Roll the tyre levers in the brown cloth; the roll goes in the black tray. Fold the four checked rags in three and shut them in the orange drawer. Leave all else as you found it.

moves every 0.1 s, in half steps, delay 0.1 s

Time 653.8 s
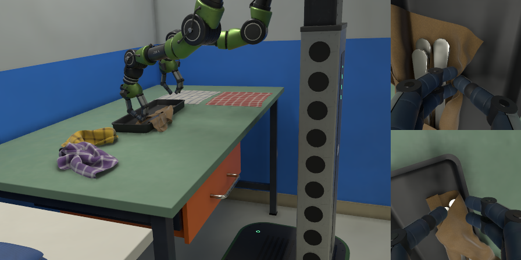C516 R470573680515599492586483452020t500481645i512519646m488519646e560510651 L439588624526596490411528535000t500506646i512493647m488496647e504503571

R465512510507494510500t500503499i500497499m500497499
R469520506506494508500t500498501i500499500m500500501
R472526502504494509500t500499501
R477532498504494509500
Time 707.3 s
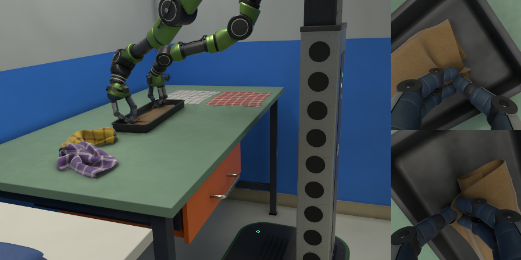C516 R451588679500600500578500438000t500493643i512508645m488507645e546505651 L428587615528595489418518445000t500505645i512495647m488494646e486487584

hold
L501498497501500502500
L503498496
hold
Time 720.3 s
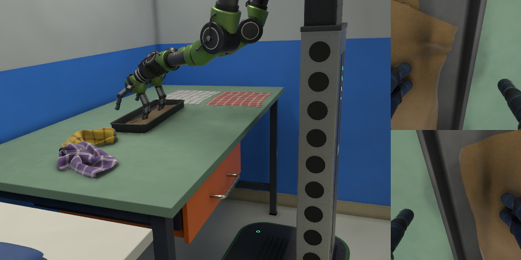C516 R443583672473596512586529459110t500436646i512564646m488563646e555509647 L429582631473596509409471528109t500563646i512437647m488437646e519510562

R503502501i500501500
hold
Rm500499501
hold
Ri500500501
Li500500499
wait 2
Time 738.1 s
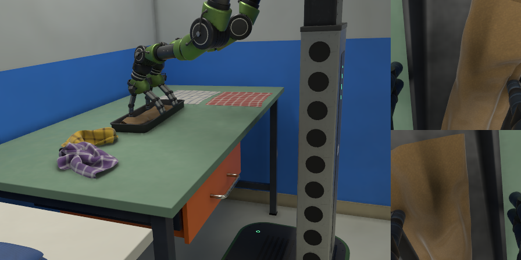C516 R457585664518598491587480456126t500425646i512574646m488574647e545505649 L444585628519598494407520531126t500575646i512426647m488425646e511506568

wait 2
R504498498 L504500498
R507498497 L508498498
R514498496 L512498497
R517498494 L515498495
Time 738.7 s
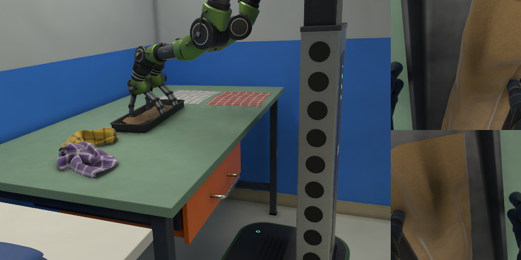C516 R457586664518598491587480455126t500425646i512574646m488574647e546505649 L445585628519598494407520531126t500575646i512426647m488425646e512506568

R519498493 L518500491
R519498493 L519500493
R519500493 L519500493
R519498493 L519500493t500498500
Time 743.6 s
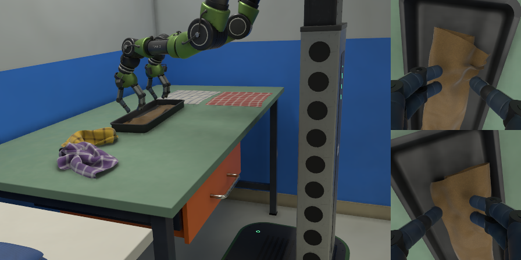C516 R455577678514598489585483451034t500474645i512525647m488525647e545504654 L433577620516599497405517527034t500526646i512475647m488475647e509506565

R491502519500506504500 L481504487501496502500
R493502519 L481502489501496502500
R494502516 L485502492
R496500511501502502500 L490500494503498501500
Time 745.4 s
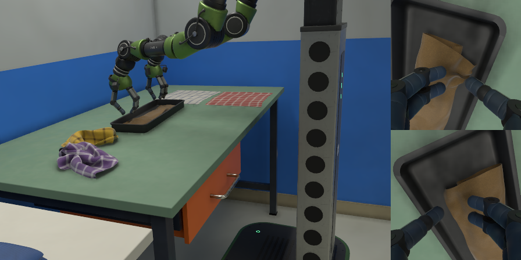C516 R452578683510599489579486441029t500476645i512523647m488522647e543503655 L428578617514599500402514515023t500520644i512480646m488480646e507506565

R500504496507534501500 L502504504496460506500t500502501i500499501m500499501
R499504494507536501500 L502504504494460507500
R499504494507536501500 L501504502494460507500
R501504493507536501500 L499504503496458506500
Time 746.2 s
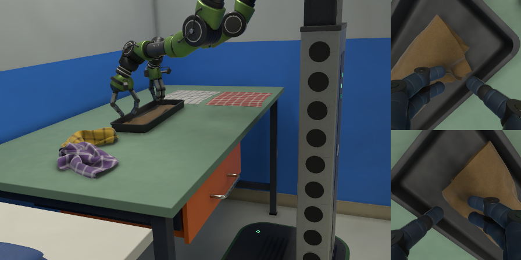C516 R451580681505600494548493412030t500476645i512523647m488523646e539501652 L427580619507600500406507467026t500522645i512479647m488479647e505503571

R500504496506536504500 L501504502498458505500
R499504494506536504500 L503504501498458505500
R499504494506536504500 L502504504499458507500
R499504494505536502500 L502504504499458507500
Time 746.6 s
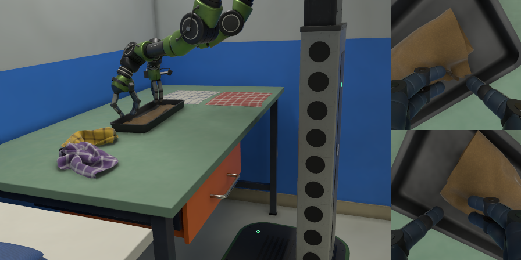C516 R451581680503600497531496405030t500476645i512523647m488523646e537500651 L427581619504600500415504448026t500522645i512479647m488479647e503501573

R501506493505536502500 L501506502498458505500
R499508494505536502500 L499506503500458504500
R499510494504538503500 L501510502499460503500
R500514496503538501500 L501514502499460503500
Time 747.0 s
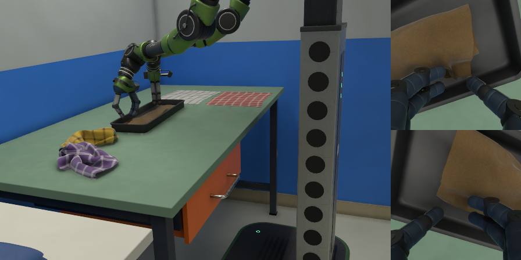C516 R450582679501600499511499401030t500476645i512523647m488523646e533498651 L427582620501600500429501429026t500522645i512479647m488479647e500499577

R497518495500536500500 L502518504498462501500
R500524496500530500500 L500522504500468500500
R500528496500522500500 L501526502500476500500
R503524496 L502524499
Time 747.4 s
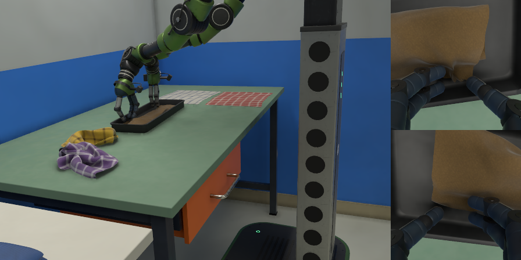C516 R450586679500600500489500401030t500476645i512523647m488523646e524491651 L426586621500600500448500415026t500522645i512479647m488479647e493492584

R503518496 L504518498
R504508498 L504508498500498500500
hold
hold
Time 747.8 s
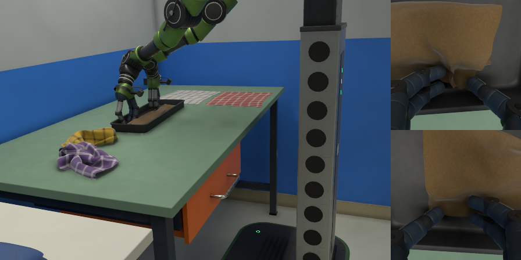C516 R449590679500600500486500401030t500476645i512523647m488523646e520488651 L426589621500600500451500413026t500522645i512479647m488479647e490488586

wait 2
Li500500499
hold
R506498499 L505496496
hold
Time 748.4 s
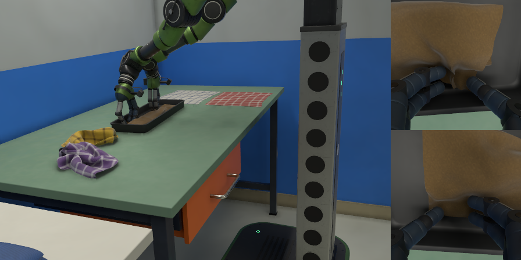C516 R449590679501600500486500401030t500476645i512523647m488523646e520487652 L426589621500600500451500413026t500522645i512479646m488479647e490488587

Li500500501
hold
hold
hold
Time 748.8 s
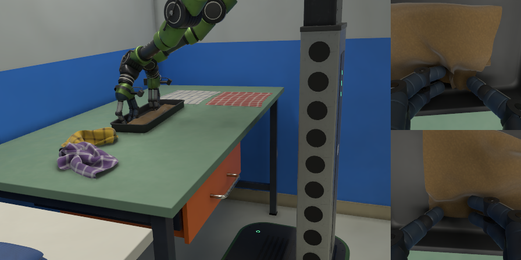C516 R450590679501600500486500401030t500476645i512523647m488523646e520488652 L426589621500600500451500413026t500522645i512479647m488479647e490489586

L504498498
R504500500 L504500498
L504502498
R504502500
hold
R504502498 Li500499500
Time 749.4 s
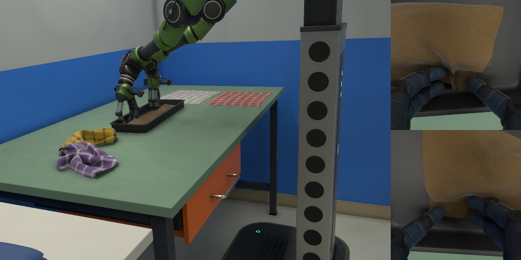C516 R450590679500600500486500401029t500476645i512523646m488523646e519487652 L426590621500600500451500413026t500522645i512480647m488479647e490488587

hold
hold
Rt500499501 L503500496
Ri500501501
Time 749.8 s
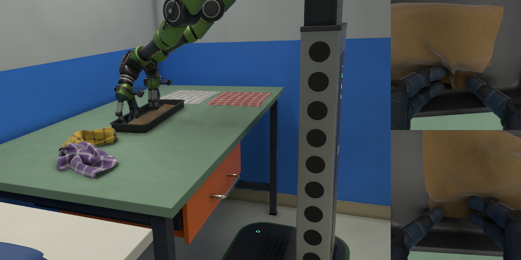C516 R450590679500600500486500401029t500476645i512523646m488523646e518486652 L426590621500600500451500413026t500522645i512479646m488479647e489487587

hold
Rm500501501
Rt500504500i500496500m500497500 Lt500496500i500503500m500505499
Rt500505500i500495500m500496500 L504502498t500495500i500504500m500506499
R505502497t500505500i500495500m500495500 Lt500495500m500506500
Rt500505500i500495500m500496500 Lt500495500i500504500m500505500
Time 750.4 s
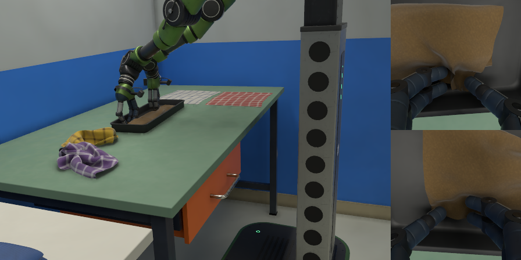C516 R449590679500600500486500401022t500480645i512519647m488520646e518485652 L426590621500600500451500413019t500518645i512482646m488483646e489487587

Rt500504500i500495500m500496500 Lt500495500m500505500
Rt500504500i500495500m500496500 Lt500495500i500503501m500505500
Rt500504500i500495500m500496500 Lt500495500i500504501m500505500
Rt500504500i500494500m500496500 Lt500495500m500505500
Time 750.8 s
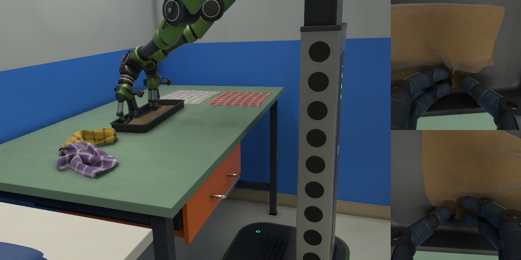C516 R449590678500600500486500401012t500486645i512515647m488515646e518485652 L426590621500600500451500413008t500512645i512484647m488489647e489487587

Rt500504500m500495500 Lt500495500i500499500m500505500
Rt500504500i500499499m500495500 Lt500495500i500499500m500505500
Rt500504500m500495500 Lt500495500m500506500
Rt500504500m500495500 Lt500494499m500506499
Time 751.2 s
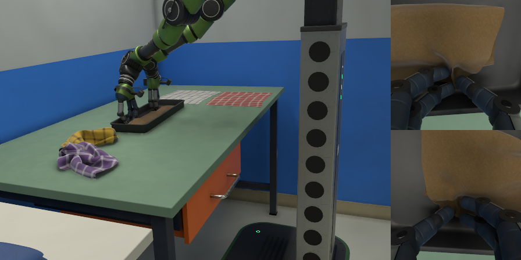C516 R449590678500600500486500401005t500490645i512514647m488511647e518485652 L426590621500600500451500413003t500508646i512483646m488493647e489487587

Rt500504500m500495500 Lt500496499m500507499
Rt500504501m500495500 Lt500493497i500505499m500507497
Rt500504501i500501501m500494500 L505502496t500487494i500510497m500511495
R506504499t500504500m500500499 Lt500483491i500513496m500515493
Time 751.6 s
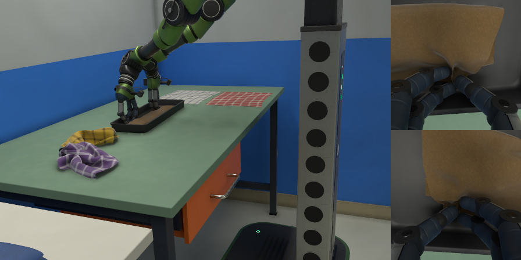C516 R449590678500600500486500401000t500495646i512513646m488508647e518485652 L426590621500600500451500413000t500506646i512484647m488494648e489487587

Rt500504498i500497499m500495498
R508502498t500509495i500491497m500490496 Lm500515493
Rt500513492i500488495m500485494
Rt500514492i500489496 L505502496
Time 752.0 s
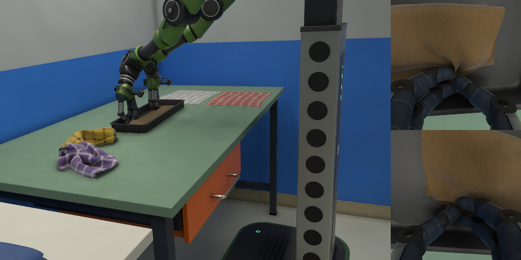C516 R449590678500600500486500401000t500497645i512510645m488508647e517485652 L426590621500600500451500413000t500504645i512488646m488494648e489487587

Rt500513493i500493497 L505504496
Rt500510495 L505502496
R504502500 L504502498
R504502498
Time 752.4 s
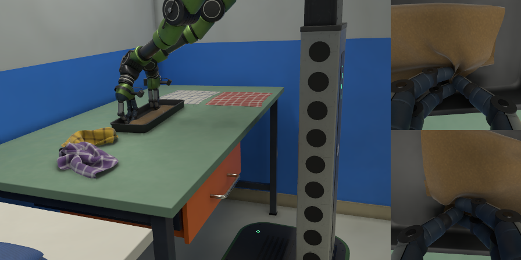C516 R450590678500600500486500401000t500501643i512508644m488506646e518486652 L426590621500600500451500413000t500504645i512488646m488494647e489487588

hold
R504502498 L504500498
R504502498
L504502500
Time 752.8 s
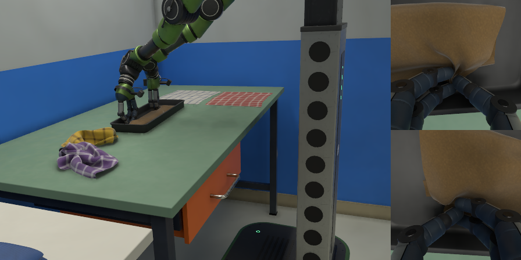C516 R449590678500600500486500401000t500501643i512507644m488505646e517484652 L426590621500600500451500413000t500504645i512489646m488494647e488486588

R505500496
hold
R505500496 L506502499
L506500499
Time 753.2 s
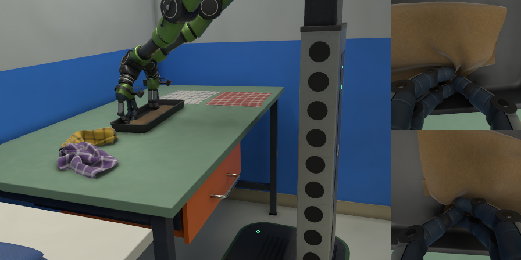C516 R449590678500600500486500401000t500501643i512507644m488505646e516484652 L426590622500600500451500413000t500504645i512489646m488494647e487484589

R503502496
L506500499
R505502496
hold
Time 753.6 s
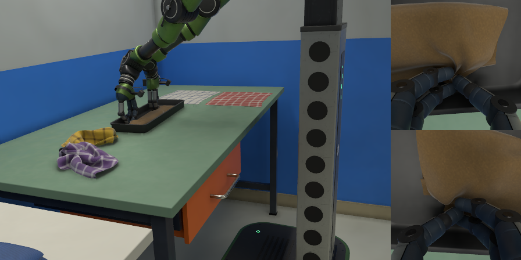C516 R449590677500600500486500401000t500501643i512507644m488505646e514481652 L426590622500600500451500413000t500504645i512489645m488494647e487484589

L504500498
hold
hold
hold
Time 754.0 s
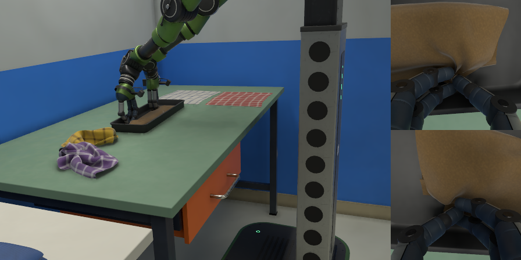C516 R449590677500600500486500401000t500501643i512507644m488504646e513480652 L426590622500600500451500413000t500504645i512489645m488494647e487484590

hold
R508500498500498500500e519522498 L505498497
R508498498500496500500e538542496 L505496497500504500500
R509492496500492500500 L507490497500506500500
R511484495500486500500 L509484496500510500500
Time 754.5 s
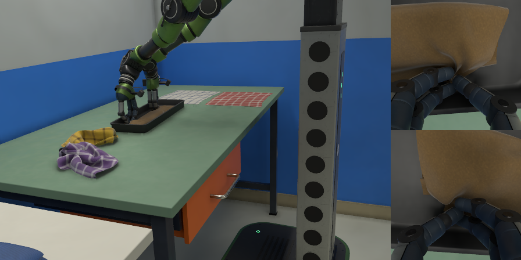C516 R448590677500600500487500401000t500501643i512507644m488504646e515483651 L426590622500600500451500413000t500504645i512489645m488494648e488484589

R514476493500482500500 L509476496500512500500i500507497
R515468495500478500500 L511472495500516500500
R515466495500480500500 L511468495500516500500
R512466497500482500500 L513468494500514500500
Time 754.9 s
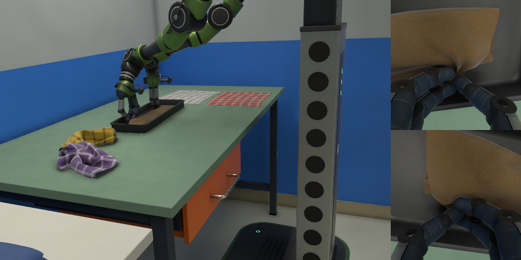C516 R450586676501600500499500400000t500501643i512507644m488505646e529495650 L428586622500600500444500417000t500504645i512490645m488494648e496494582

R510470498500486500500 L511470495500512500500
R507474497501490502500 L509476496500510500500
R507480497500492500500i500494498 L505482497
L505488497500504500500
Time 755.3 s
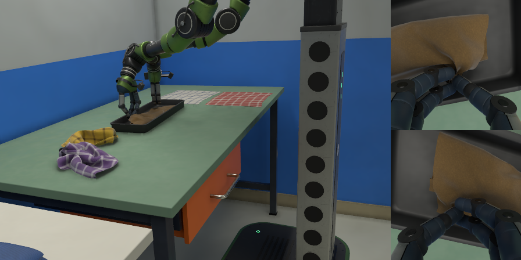C516 R451582676500600500505500400000t500501643i512507644m488505646e533498649 L429582621500600500439500421000t500504645i512490645m488494648e499497579

Rt500508495
R502496499
hold
Rt500506496i500496498m500491496
Rt500499500i500501501m500496499
Rt500497502i500503502m500499500
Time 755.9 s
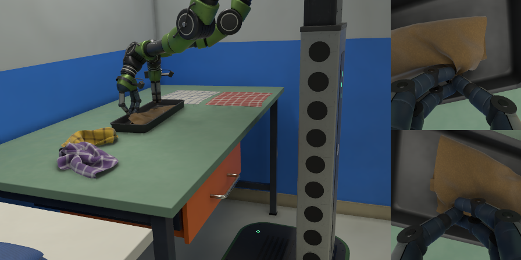C516 R452581676501600500507500400000t500499643i512507644m488505646e535499649 L429581621500600500438500421000t500504645i512490645m488494648e500498578

Rt500498501i500503501
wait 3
R500498500500498500500 L502496499500502500500
R500498500500496500500t500494501i500503501m500504500
R500496500500490500500t500485501i500509501m500513500 L503492496501504502500
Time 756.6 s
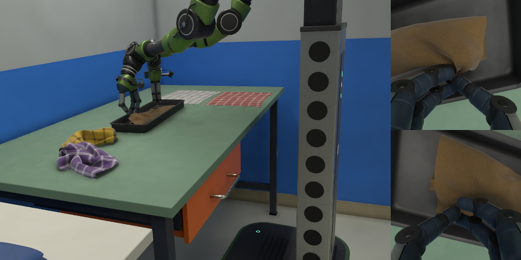C516 R452581676501600500507500400000t500497644i512510646m488505647e535499649 L429581621500600500438500422000t500504645i512490645m488494648e500498578

R503496501499486498500t500480501i500512501m500516500 L506490495501508502500
R503494501499480498500t500484500m500515500 L508486494502510504500
R503492501496476497500t500491500 L508482494502512504500
R503492501496472497500m500504500 L508482494502514504500
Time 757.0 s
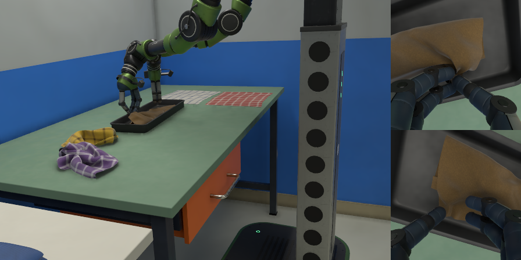C516 R452580676502600499517499401028t500477645i512522647m488522646e536500649 L430579620499600501434500425000t500504645i512490645m488494648e503501576

R503492501496470497500t500499501 L508480494502516504500
R503492501498468496500 L510482493500516504500
R503492501498468496500 L510480493500516504500
R503492501497470495500 L512480492500516504500
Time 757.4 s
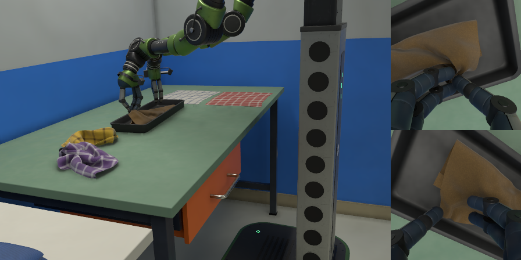C516 R452580676504600498532497405030t500475646i512523647m488523646e538501649 L431576620497600501428499430000t500504645i512490645m488494648e506503573

R502494499496470495500 L510480493502514504500
R502494499496470495500 L512482492502514504500
R503496496496470495500 L510484493502514504500
R502496495495470494500 L512486492501514502500
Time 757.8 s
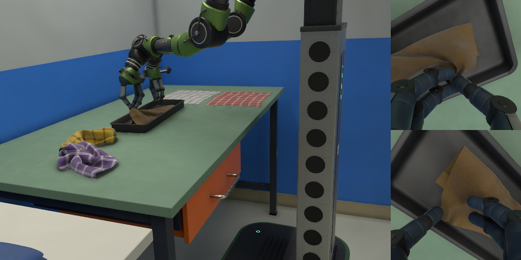C516 R452579676508600497549493413030t500475646i512523647m488523646e540502650 L433573618495600502422497437000t500504645i512490645m488494648e511506569

R502496495493470494500 L512486492500512504500
R502496495493470494500 L514486491500512504500
R502498495493470494500 L514486491500512504500
R501498493493470494500 L514486491501514502500
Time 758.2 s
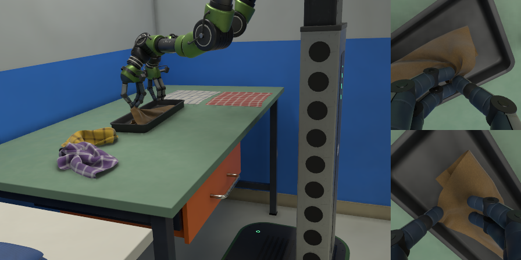C516 R452578676512599495561489422030t500475646i512523647m488523646e540502650 L434571618493600503419496442000t500504645i512490645m488494648e514507566

R501498493493470494500 L514486491501514502500
R501496493493470494500 L512486492501514502500
R502498495493472494500 L512488492500512504500
R502498495493476494500 L511490495500510504500
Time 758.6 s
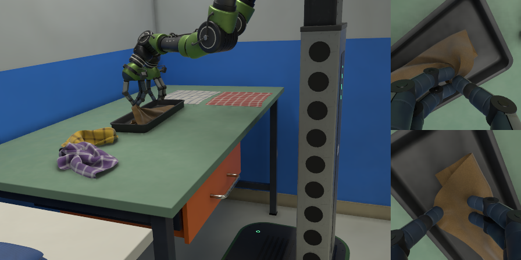C516 R452578675516598494573484434030t500475646i512523647m488523646e540502651 L436569616492600504414495449000t500504645i512490645m488494648e517509563

R503498496494480496500 L511490495500508504500
R503498496495486498500 L509492496501506502500
R503498496497490499500
R503498496497494499500 L504496498500504500500
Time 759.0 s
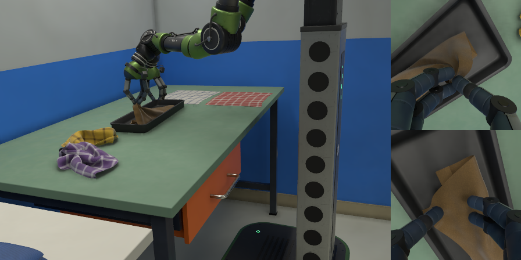C516 R452578674519598492580480443030t500475646i512523647m488523646e539501652 L437568616490599504412493452000t500504645i512490645m488494648e520510561

hold
R502498499
hold
hold
hold
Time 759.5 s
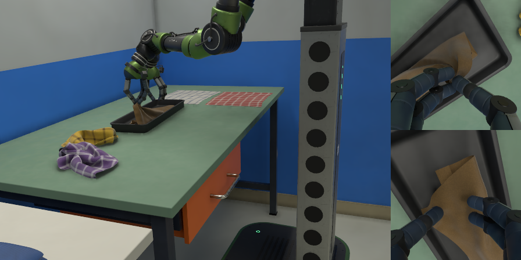C516 R452578674520598492581479445030t500475646i512523647m488523646e539501652 L437568616491599504412493454000t500504645i512490645m488494648e520510561

R502498499501502502500t500502500i500499500
R501500497503506501500m500499500
R499502498504512503500t500501500
R498502496505518502500
R496504495506526504500
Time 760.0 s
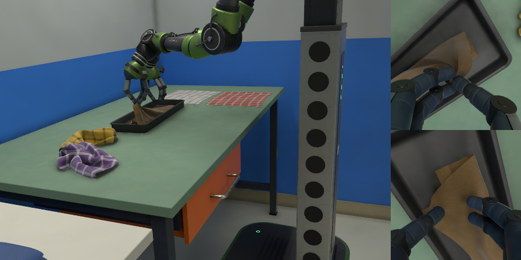C516 R452579674519598492578481441028t500477646i512522647m488522646e539501652 L437568616491599504412493454000t500504645i512490645m488494648e520510561

R493504494509532505500
R493504494510538506500
R493504494510540506500
R493506494510540506500
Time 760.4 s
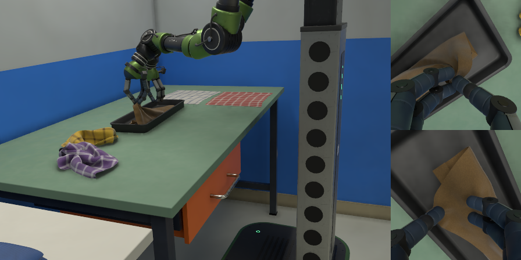C516 R451580673515599494567485427028t500477646i512522647m488522646e538501651 L437568616491599504412493454000t500504645i512490645m488494648e520510561

R491506495510540506500
R493506494510540506500
R493506494508540507500
R492506493508540507500
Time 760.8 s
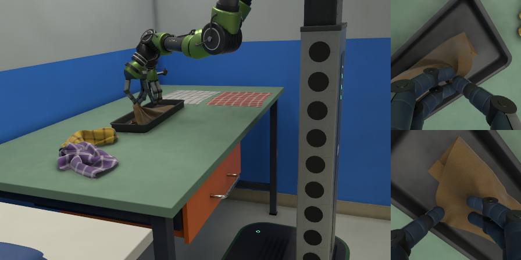C516 R449581672510599496549491413028t500477646i512522647m488522646e535499649 L437568616491599504412493454000t500504645i512490645m488494648e520510561

R493506494505542506500
R493506494505542506500
R493506494505542506500
R493506494506540508500
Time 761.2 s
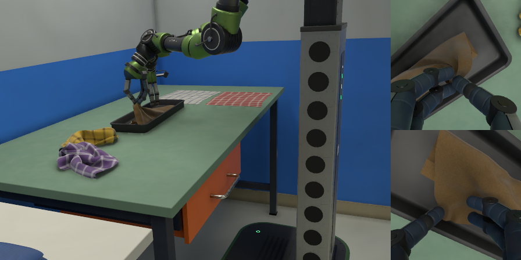C516 R447582671505600497527496404028t500477646i512522647m488522646e531497648 L437568616491599504412493454000t500504645i512490645m488494648e520510561

R493508494506538508500
R496518495505532506500
R496528497502524504500
R499532498501514502500
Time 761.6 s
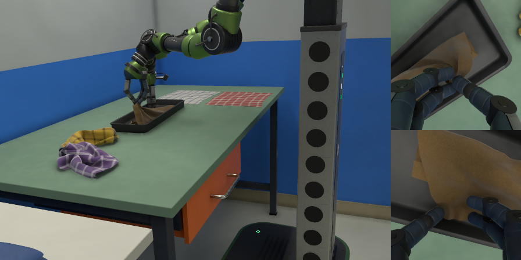C516 R446585671501600500507500400028t500477646i512522647m488522646e526493647 L437568616491599504412493454000t500504645i512490645m488494648e520510561

R502528499
R504520498
R504512498
hold
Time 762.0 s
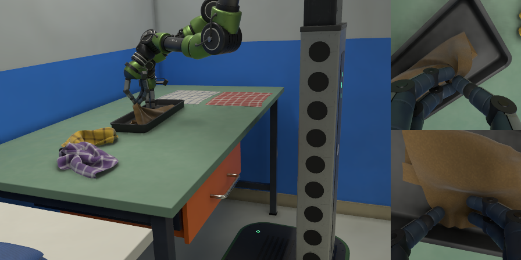C516 R445589671500600500503500400028t500477646i512521647m488522646e519487648 L437568616491599504412493454000t500504645i512490645m488494648e520510561

Ri500501500
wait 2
R506500499
hold
R506502499 L502498499
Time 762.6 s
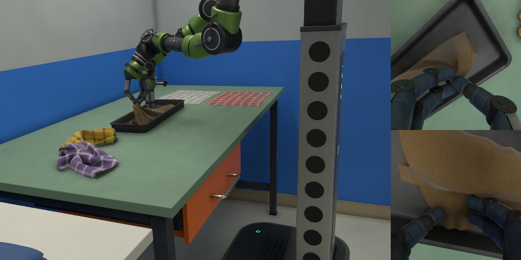C516 R445590671500600500503500400027t500477646i512521646m488522646e517485648 L437568616491599504412493454000t500504645i512490645m488494648e520510561

Rt500499499i500502500
hold
R506502499
R504502500
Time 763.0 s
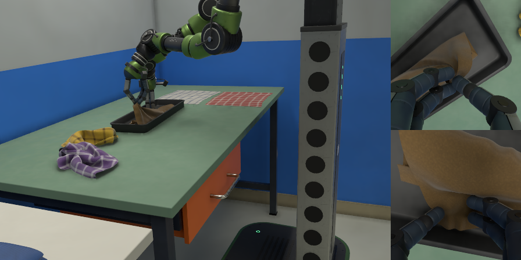C516 R445590671500600500503500400028t500477645i512521646m488522646e517485648 L437568615491599504412493454000t500504645i512490645m488494648e520510561

Rt500503499i500499500m500497499
Rt500507499i500496500m500495499
R506502499t500510498i500493499m500493499
Rt500507498m500494499
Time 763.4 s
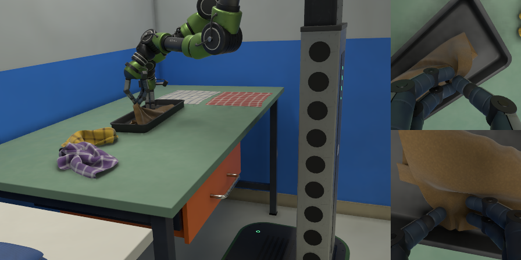C516 R445590671500600500503500400021t500481644i512519645m488519645e515483648 L437568615491599504412493454000t500504645i512490645m488494648e520510561

Rt500503500
Rt500499501i500499500m500499500
Rt500498502i500500501
Rt500501500i500498500m500499500
R506502499t500506498i500494499m500495499
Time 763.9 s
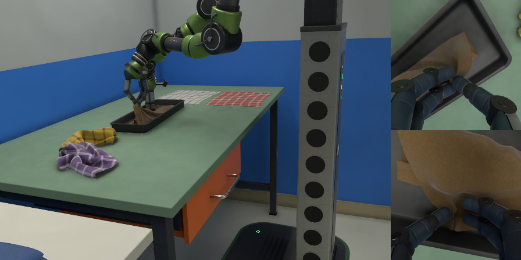C516 R445590670500600500503500400013t500485644i512516645m488515645e515483648 L437568615491599504412494454000t500504645i512490645m488494648e520510561

Rt500510496i500491498m500491498
R507502497m500492498
Rt500506498i500493499m500493498
R505500497t500504499i500495499m500495499
